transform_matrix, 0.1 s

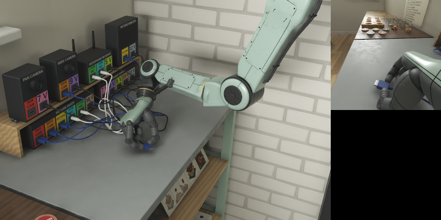R 475 54 9, -47 24 -85, 45 89 0, 5, tips 23 38 129, 24 72 131, 8 52 81, -13 49 72. Base. Camera -47 1004 707, 39 -80 -46, -90 -45 2
matrix: -0.759 0.446 -0.474 0.475 0.378 0.895 0.236 0.054 0.529 0.000 -0.849 0.009; gripper: 0.005; thumb: 0.023 0.038 0.129; index: 0.024 0.072 0.131; middle: 0.008 0.052 0.081; ring: -0.013 0.049 0.072
base: 0.000 0.000 0.000

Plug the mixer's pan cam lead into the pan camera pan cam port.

matrix: -0.732 0.505 -0.457 0.477 0.428 0.863 0.267 0.065 0.530 0.000 -0.848 0.017; gripper: 0.000; thumb: 0.024 0.056 0.120; index: 0.027 0.054 0.121; middle: 0.008 0.052 0.078; ring: -0.013 0.050 0.069
